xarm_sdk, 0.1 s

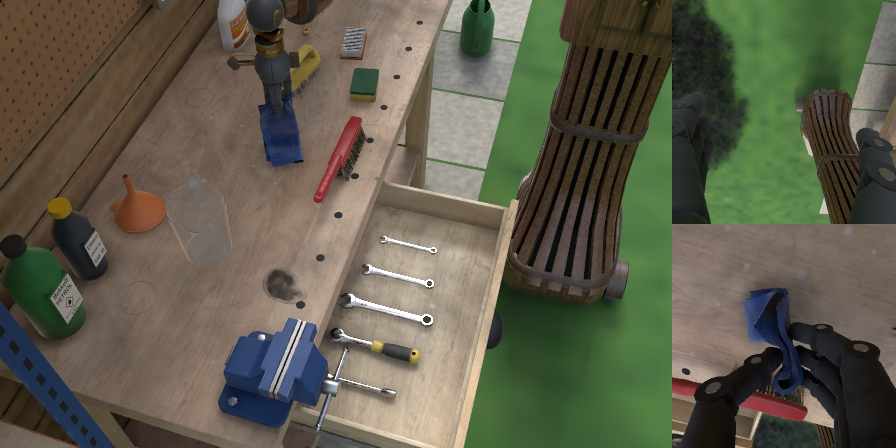R 443 -722 289, 6 3 -100, -93 -37 -6, 6, tips 0 -10 145, 23 13 147, 0 13 147, -23 13 147. L 436 370 454, 0 0 -100, 0 -100 0, 126, tips 0 76 145, 23 -74 147, 0 -74 147, -23 -74 147. Camera 1517 -176 1350, -58 -23 -78, -32 95 -5
right.set_servo_cartesian([443.3, -722.5, 288.9, -176.3, 0.3, -68.0])
right.set_gripper_position(37)
right.move_thumb(0.0, -10.0, 145.0)
right.move_index(23.0, 13.0, 146.9)
right.move_middle(0.0, 13.2, 147.3)
right.move_ring(-23.0, 12.5, 146.8)
left.set_servo_cartesian([435.7, 370.1, 453.8, 180.0, 0.0, 0.0])
left.set_gripper_position(850)
left.move_thumb(0.0, 75.7, 144.9)
left.move_index(23.0, -74.1, 146.5)
left.move_middle(0.0, -74.1, 146.5)
left.move_ring(-23.0, -74.1, 146.5)

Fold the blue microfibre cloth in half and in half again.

right.set_servo_cartesian([424.5, -731.2, 275.8, -178.8, 0.6, -68.0])
right.set_gripper_position(0)
right.move_thumb(0.0, -5.3, 143.0)
right.move_index(23.0, 13.3, 146.9)
right.move_middle(0.0, 8.5, 146.1)
right.move_ring(-23.0, 12.8, 146.9)
left.set_servo_cartesian([435.7, 370.0, 453.8, 180.0, 0.0, 0.0])
